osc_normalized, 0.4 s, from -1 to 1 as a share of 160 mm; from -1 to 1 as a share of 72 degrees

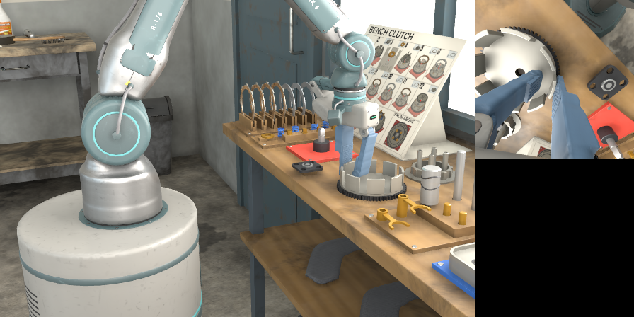R 478 -136 17, 2 1 -100, -18 98 1, 23. Base. Camera -291 -1059 437, 46 83 -31, 87 -49 -3

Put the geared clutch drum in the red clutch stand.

[-0.003, 0.000, 0.001, 0.000, 0.000, 0.000, 1.00, 0.000, 0.000, 0.000]
